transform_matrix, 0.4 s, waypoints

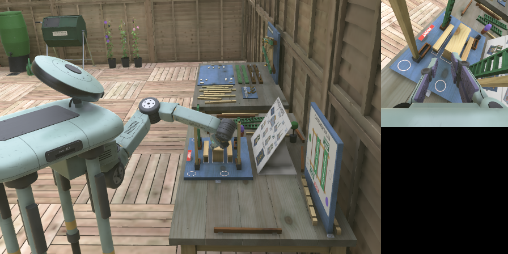R 775 -100 161, 44 61 -65, 89 -37 26, 30. Base. Camera -473 -1183 962, 65 65 -39, 69 -72 -4
matrix: 0.085 0.892 0.443 0.775 0.696 -0.371 0.614 -0.100 0.713 0.256 -0.653 0.161; gripper: 0.030
base: 0.000 0.000 0.000

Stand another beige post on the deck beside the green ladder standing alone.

matrix: -0.090 0.956 0.278 0.797 0.899 -0.042 0.435 -0.059 0.428 0.289 -0.856 0.163
